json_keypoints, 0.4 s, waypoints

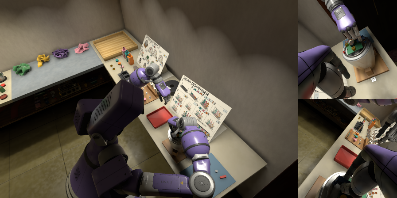R 430 -19 209, 0 0 -100, 0 100 0, 1, tips 15 34 124, 16 57 125, 7 45 63, -10 43 56. L 483 173 261, 0 0 -100, -17 98 0, 10, tips 15 -29 124, 16 -65 125, 7 -43 74, -10 -41 65. Base. Camera 109 -510 1151, 25 63 -74, 87 -48 -11
{"right": {"points": [430.2, -18.7, 328.5, 429.7, -29.3, 208.5, 429.6, -8.0, 208.5], "thumb": [14.8, 34.2, 123.9], "index": [16.0, 56.5, 125.2], "middle": [6.8, 44.6, 62.8], "ring": [-9.9, 42.5, 55.9]}, "left": {"points": [483.1, 174.0, 380.6, 480.4, 188.2, 260.5, 485.6, 158.7, 260.7], "thumb": [15.2, -29.1, 124.4], "index": [15.6, -65.0, 125.1], "middle": [6.5, -43.2, 73.8], "ring": [-10.2, -40.6, 65.4]}, "base": [0.0, 0.0, 0.000]}

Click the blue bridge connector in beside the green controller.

{"right": {"points": [430.9, -18.3, 326.4, 430.4, -28.4, 206.4, 430.3, -8.4, 206.4], "thumb": [15.8, 43.6, 121.2], "index": [16.9, 48.4, 121.9], "middle": [6.8, 44.6, 62.6], "ring": [-9.9, 42.1, 56.2]}, "left": {"points": [483.5, 173.8, 380.8, 480.6, 188.2, 260.7, 485.8, 158.9, 260.8], "thumb": [15.3, -29.8, 124.4], "index": [15.5, -64.0, 125.0], "middle": [5.7, -43.4, 73.9], "ring": [-10.2, -40.6, 65.5]}, "base": [-0.3, 0.0, 0.000]}
